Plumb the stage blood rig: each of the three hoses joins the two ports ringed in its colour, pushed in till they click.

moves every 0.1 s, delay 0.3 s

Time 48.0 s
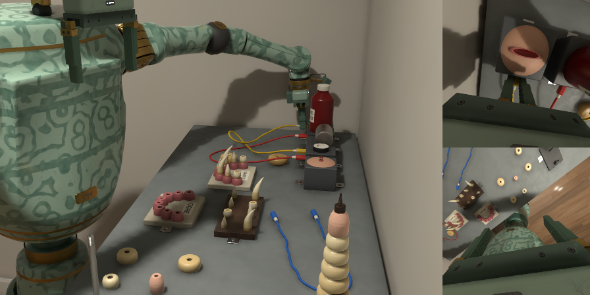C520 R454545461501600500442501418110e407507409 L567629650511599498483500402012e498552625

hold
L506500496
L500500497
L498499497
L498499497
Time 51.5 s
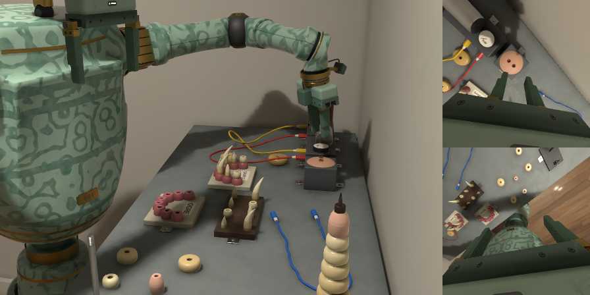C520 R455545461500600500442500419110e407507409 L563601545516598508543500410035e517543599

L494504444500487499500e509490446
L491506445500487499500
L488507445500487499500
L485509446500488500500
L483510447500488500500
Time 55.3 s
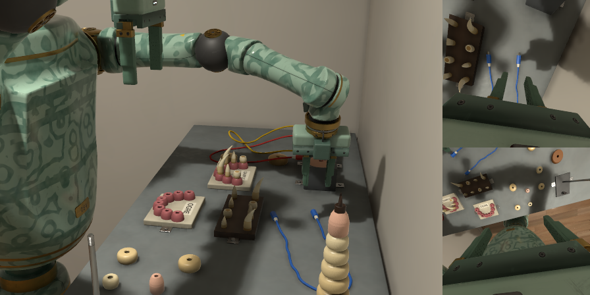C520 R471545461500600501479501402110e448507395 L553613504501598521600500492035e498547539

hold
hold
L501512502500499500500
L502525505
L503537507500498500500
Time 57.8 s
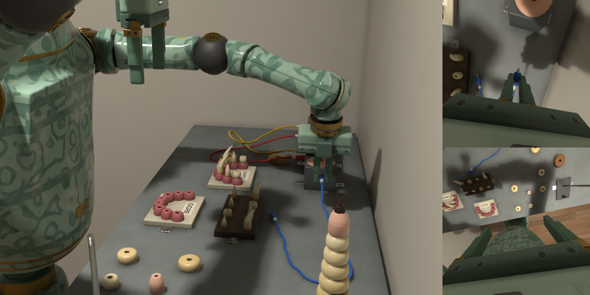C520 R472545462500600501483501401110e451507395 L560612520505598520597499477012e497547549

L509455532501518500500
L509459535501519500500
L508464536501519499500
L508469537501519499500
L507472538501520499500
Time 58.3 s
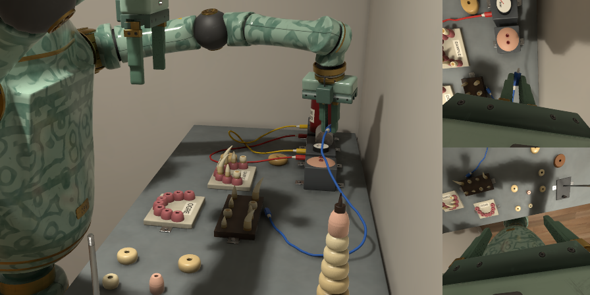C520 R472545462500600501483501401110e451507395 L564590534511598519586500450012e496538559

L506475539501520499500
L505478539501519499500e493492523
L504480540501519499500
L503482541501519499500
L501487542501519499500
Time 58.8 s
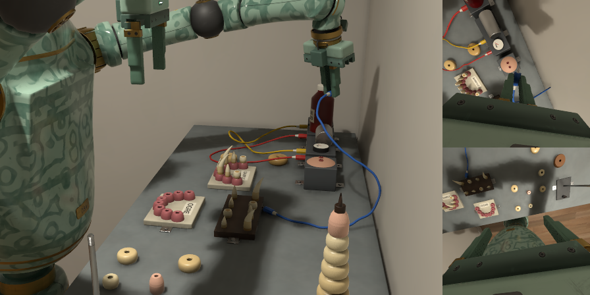C520 R472545462500600501483501401110e451507395 L569575555519597514561500421012e492532575

L498491542501519499500
L494497543500520499500
L491503544500520499500
L486512545500519500500
L482520544500518500500
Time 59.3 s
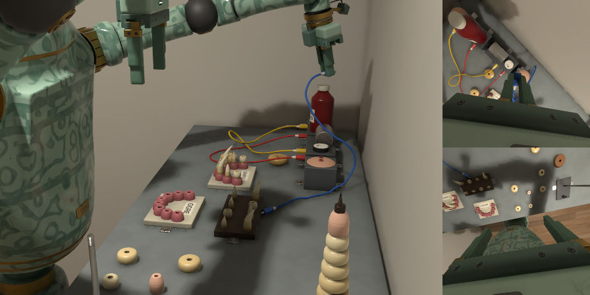C520 R472545462500600501483501401110e451507395 L569569575524597508533500406012e488532585

L479527542500516500500
L477532539500515501500
L477537534500514501500
L479541528500513501500e475516524
L483547519500510502500
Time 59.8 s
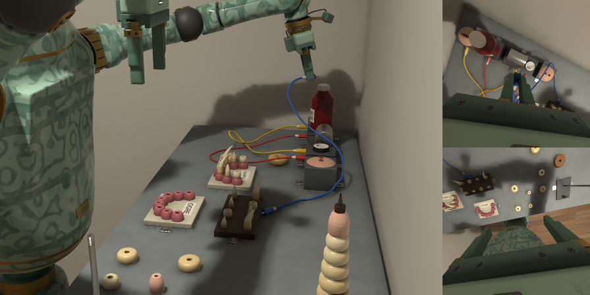C520 R472545462500600501483501401110e451507395 L561578598525597500501500400012e478540604

L487551509500507502500
L492553497501504502500
L497553490501501502500
L501551488
L504548492
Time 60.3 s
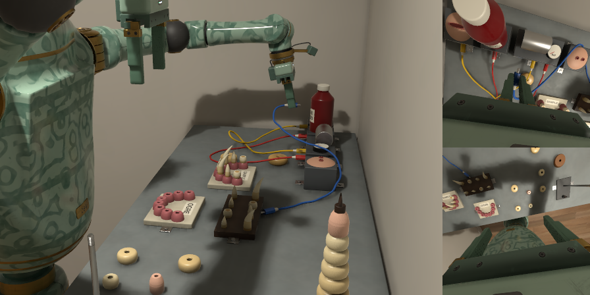C520 R472545462500600501483501401110e451507395 L552602608522597496483500401012e468549615

L504538496
L503526499
L502513499
L501505499
hold
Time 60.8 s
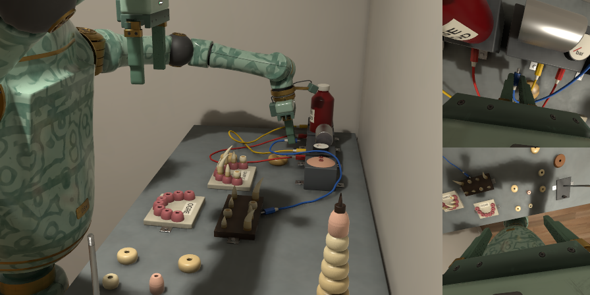C520 R472545462500600501483501401110e451507395 L553626604520598497482500402012e471558612

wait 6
L499500500
hold
hold
L499499500
hold
L500499500
L506499501
L511498502
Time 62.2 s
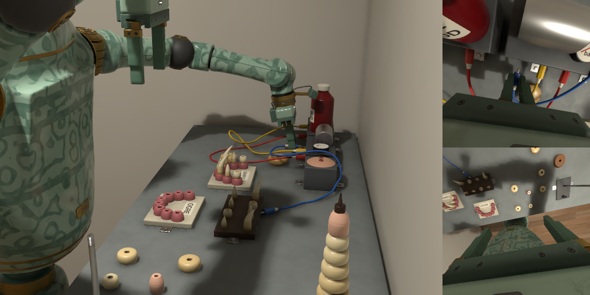C520 R472545462500600501483501401110e451507395 L553629604521598497482500402012e471560611

L512499501
L511499499
L511499498
L512499497
L515499497
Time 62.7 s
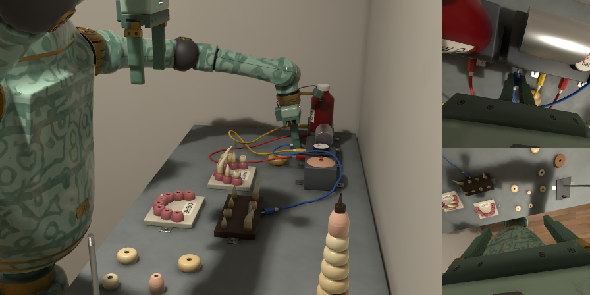C520 R472545462500600501483501401110e451507395 L557629604520598497482500402012e474561608

L517500496
L517500497
hold
hold
hold
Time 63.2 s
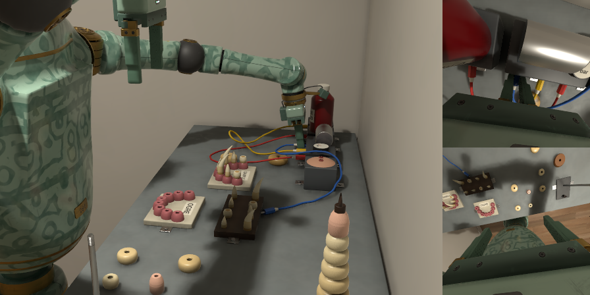C520 R471545462501600501483501401110e451507395 L560629604517598497482500402012e480562601

L505500498
L500500499e490495514
L498499499
L498499499
hold
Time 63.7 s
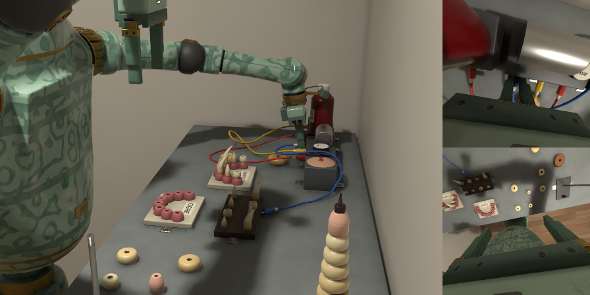C520 R472545462500600501483501402110e451507395 L560629604519598497482501402012e479561603

hold
L499499498499500500516
L499497498
L496486499500501499500
L494474500500503499500
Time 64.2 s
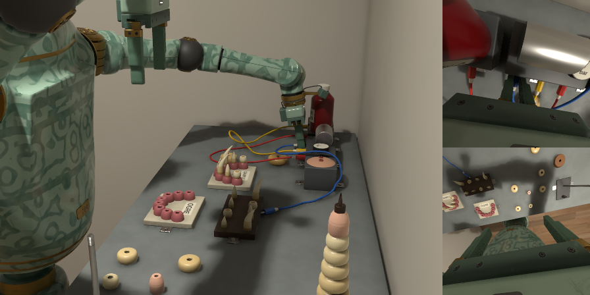C520 R472545462500600501483501402110e451507395 L560629604520598497483501402012e478560605

L490468497500508500500
L488470492500513500500
L489477488500518500500
L490485487500520500500
L490489487500520500500
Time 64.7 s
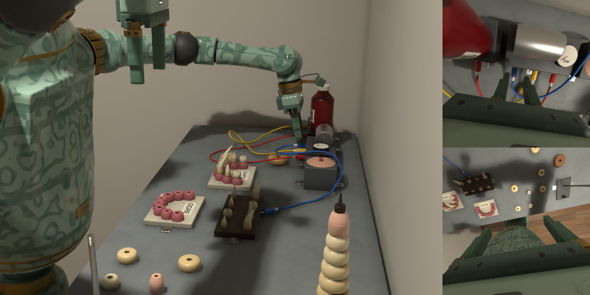C520 R472545462500600501483501401110e451507395 L556617602521598495473501404028e473556610

L490490487500519500500
L490489486500519500500
L491490485500520501500
L491491484500520501500
L492492482500519500500
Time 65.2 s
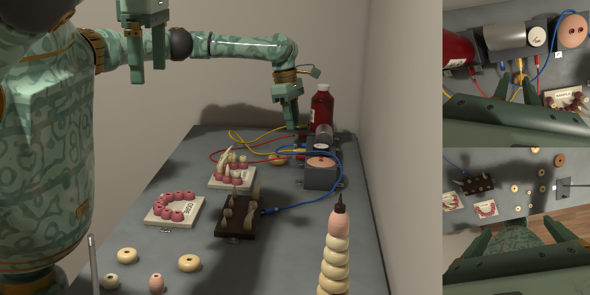C520 R472545462500600501483501401110e451507395 L551611595518598488441501419028e470554613

L492493480500519500500
L493495478500519500500e504496497
L494496476500520500500
L495496474500520500500
L495498472500520500500
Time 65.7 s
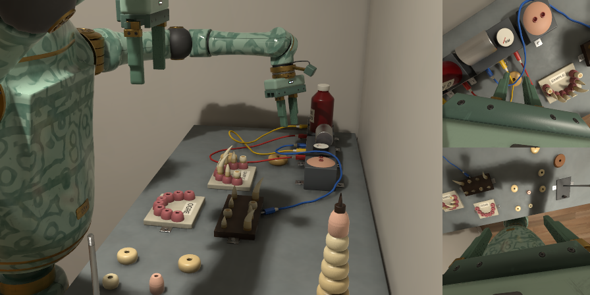C520 R472545462500600501483501401110e451507395 L548607587512598483418500442028e470554613

L495499471500519500500
L496500468500519500500
L498501467500519500500
L498503465499519500500
L498503464500520500500
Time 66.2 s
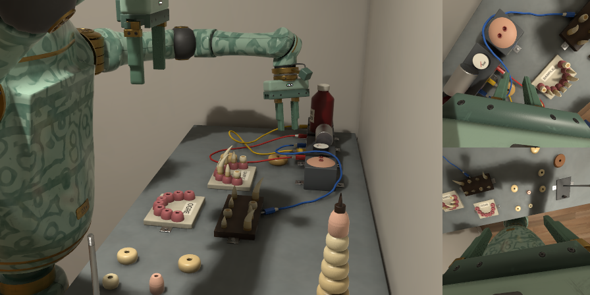C520 R472545462500600501483501401110e451507395 L545606573506598480403500474028e474553609

L498503463500520500500
L499503463500519500500
L499504463500519500500
L498504464500519500500
L497505466500519500500
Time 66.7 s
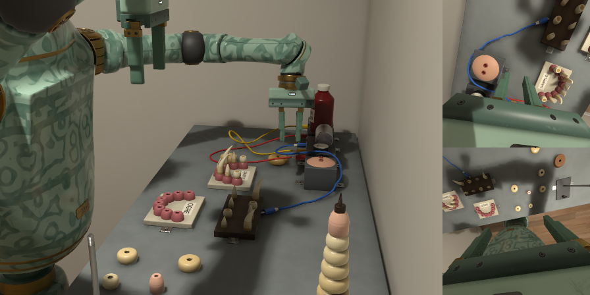C520 R472545462500600500483501401110e451507395 L544608554498598479400500510028e481555601

L496506467500519500500
L494507469500520500500e510503479
L493508471499520499500e510502480
L493509473499519499500e507505482
L492511475500519500500
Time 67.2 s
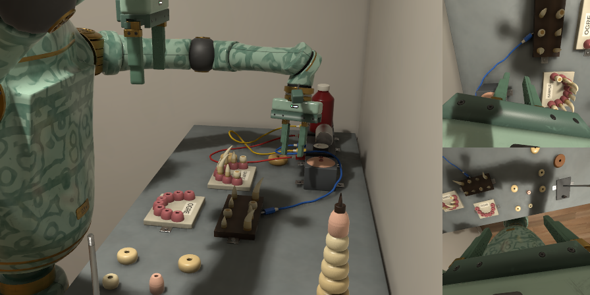C520 R472545462500600500483501401110e451507395 L543611536490598482410499544028e489558588

L490512477500519500500
L489513479500519500500
L488514482500518500500
L488514485500517499500
L489511489500514499500
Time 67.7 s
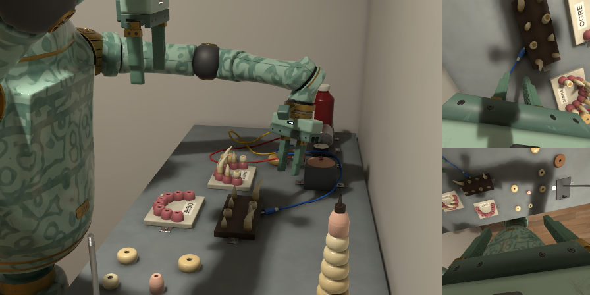C520 R472545462500600501483501401110e451507395 L539616522485598485431500572028e493561578

L492508493500510500500
L496504497500505500500
L498502499500502500500
hold
hold
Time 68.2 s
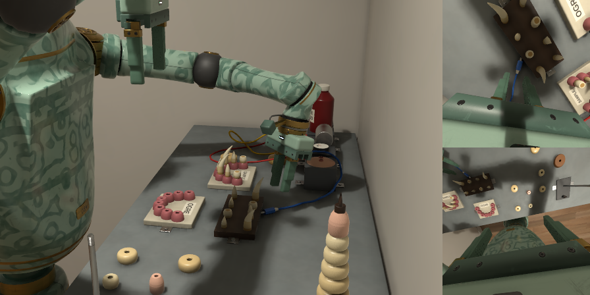C520 R472545462500600501483501401110e451507395 L534623516482598490451500587028e494565573

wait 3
L497510499
L495521498500501500500
L494526498
L495523498500501500500
L495518498
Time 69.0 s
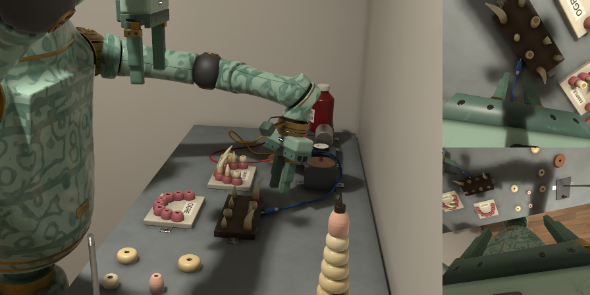C520 R472545462500600501483501401110e451507395 L534624516482598490452500588028e493566573

L496514499
L498510499
L499509499
hold
L499504500500500500471
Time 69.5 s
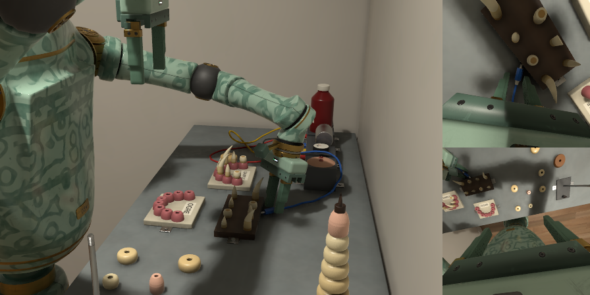C520 R472545462500600501483501401110e451507395 L531636515481598490453500588028e492573572

hold
L499504499
hold
L499501499499500500500
L500490498499497500500
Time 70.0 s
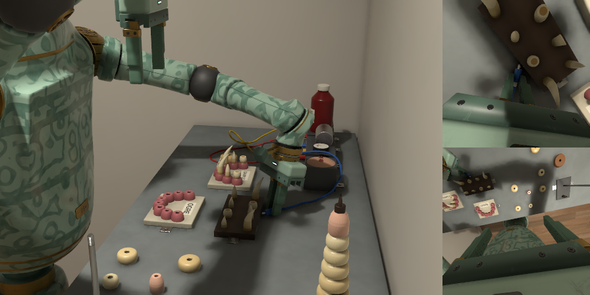C520 R472545462500600501483501401110e451507395 L531637515482598491453500588012e492573572

L501475497499494500500
L502457497500491500500
L501448497500489500500
L502444498500486501500
L502444500500484501500
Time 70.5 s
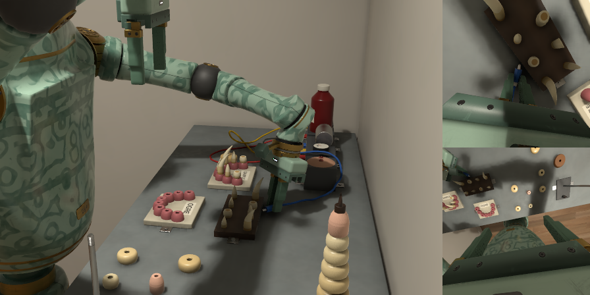C520 R472545462500600501483501402110e451507395 L531633514482598489449500586012e492571573

L502446503500483501500
L502450506500482501500
L502458510499481501500
L502466513499480501500
L502474517499480501500
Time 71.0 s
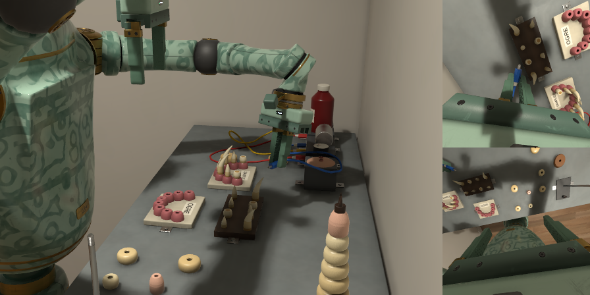C520 R472545462500600501483501401110e451507395 L533605514486598485429500570012e494555577

L501480519499481501500
L501486521498481501500
L501490523498481501500e488490522
L501492524498481501500e487494523
L501493524498480501500e487497522
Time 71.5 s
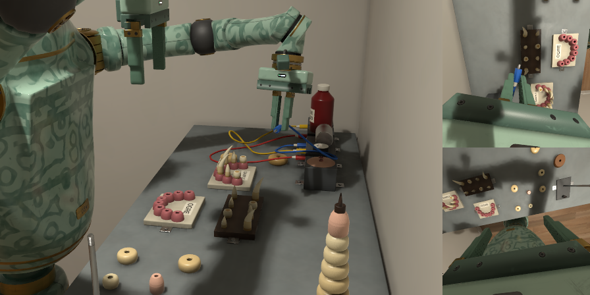C520 R472545462500600501483501401110e451507395 L534588521491597479409500541012e491545585

L502494524499480501500e486499521
L502493524499481500500e485495520
L501495524499481500500
L502496523498481500500
L503499521499480500500
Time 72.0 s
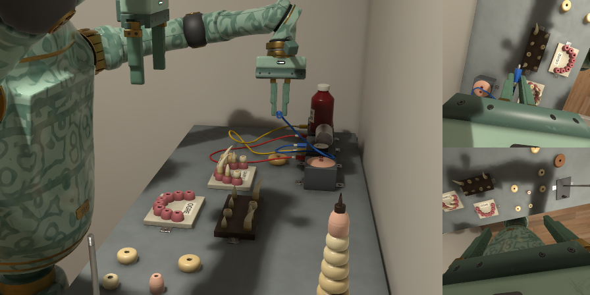C520 R472545462500600501483501401110e451507395 L535584535499596473400500503012e482542599

L503501520500480500500
L502504518500481500500
L502507516500481500500
L503511515500480500500
L503513514501480500500
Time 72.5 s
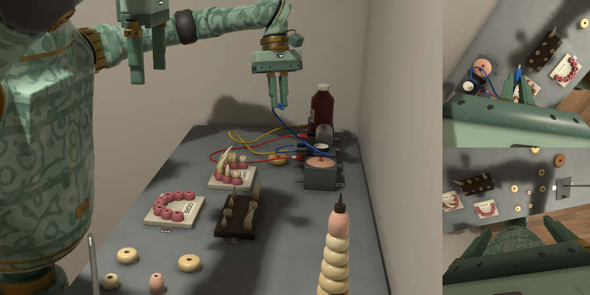C520 R472545462500600501483501401110e451507395 L536583545508596473404500471012e477542605

L503516511501481500500
L504519509501481501500
L504522508501480501500
L504524507501480501500
L503525506501481501500
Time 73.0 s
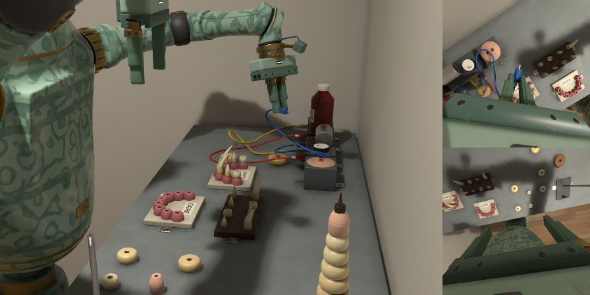C520 R472545462500600501483501401110e451507395 L538590553518596478422500437012e473544610

L503526506501481502500
L503526506501480502500
L503525505501480502500
L503525505501480502500
L503527506501481502500
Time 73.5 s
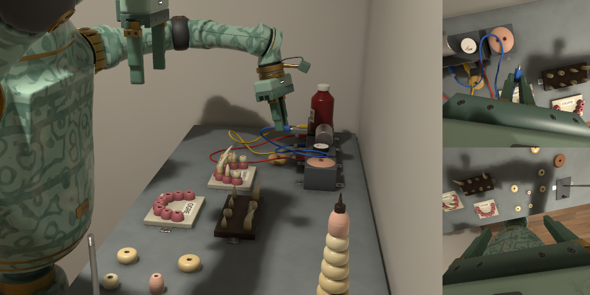C520 R472545462500600501483501401110e451507395 L540603557521597487450500414012e473548610

L505534504501485501500
L506539502500490501500
L505535501500494500500e506511493
L504526500
L502514500
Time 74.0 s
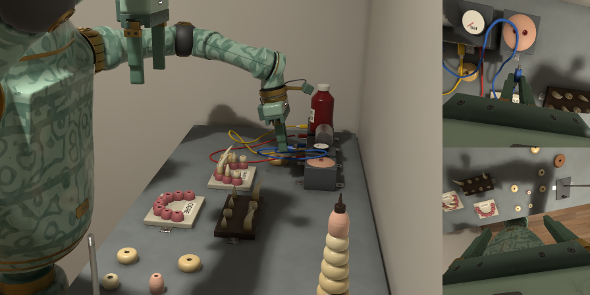C520 R472545462500600501483501401110e451507395 L542617559521598495477500403012e476551607

L500506500
hold
hold
hold
hold
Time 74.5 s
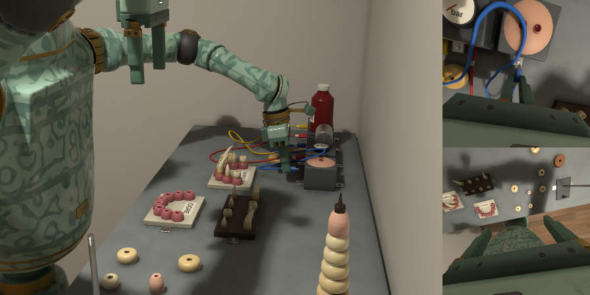C520 R472545462500600501483501401110e451507395 L544629559521598496482500402012e478555605

hold
L506499499
L511499499
L512499499
L511499498
L510499498
L512499497
L516499496
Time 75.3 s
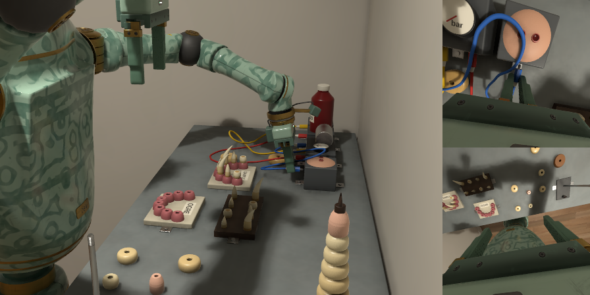C520 R472545462500600501483501401110e451507395 L547629559521598496482500402012e480556602

L518499496
L517499496
L512499497499500497500
hold
hold
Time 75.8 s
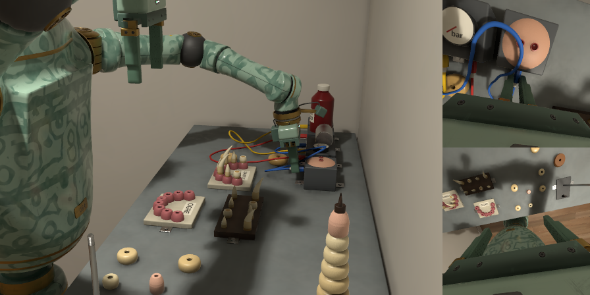C520 R471545462500600500483501401110e451507395 L550629559518598497482501402013e483556598

L505499498
L501499499
L499499499
L499499498
L499498498
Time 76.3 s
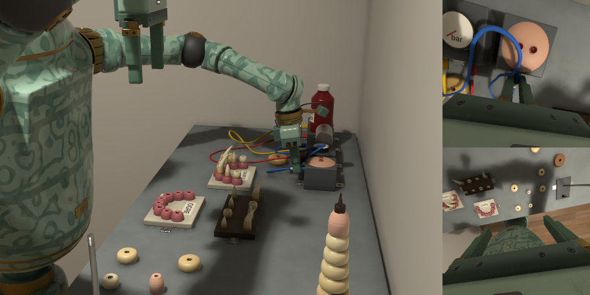C520 R472545462500600501483501401110e451507395 L551629559519598497482501402012e483556598

hold
hold
L499498498499501500523
L499497498
L497488500500500499500
L495477501
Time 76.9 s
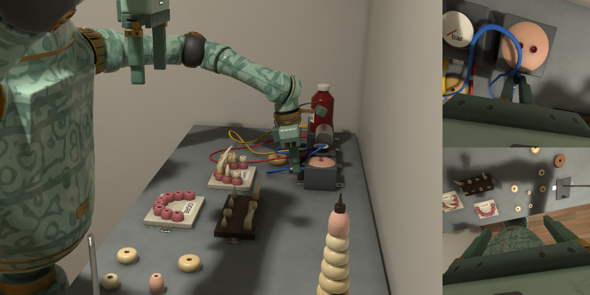C520 R472545462500600501483501402110e451507395 L550629559520598497483500402012e482556600

L493464502
L491457502
L490453502e492476509
L490452501e492477508
L490454502
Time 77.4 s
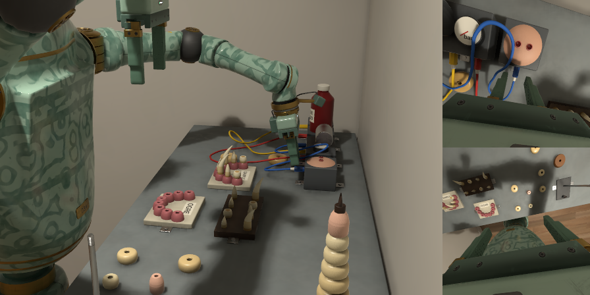C520 R472545462500600501483501401110e451507395 L549620559521598496482500402035e480553602

L491458502
L493466501
L495475500
L497487500
hold
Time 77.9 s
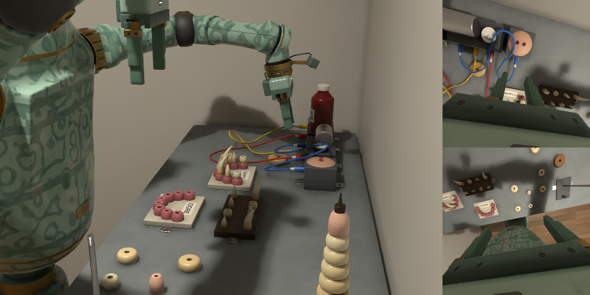C520 R472545462500600501483501401110e451507395 L544597560521598496483500402035e476542607

hold
hold
hold
hold
hold
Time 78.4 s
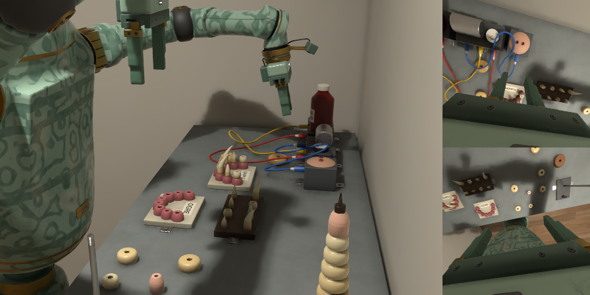C520 R472545462500600501483501401110e451507395 L543590560521598496483500402035e475540607

hold
hold
hold
hold
hold
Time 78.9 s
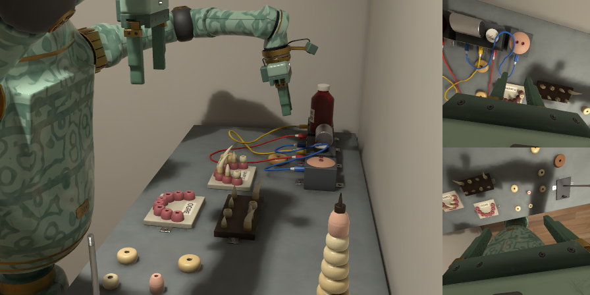C520 R472545462500600501483501401110e451507395 L543590560521598496483500402035e475540607

done
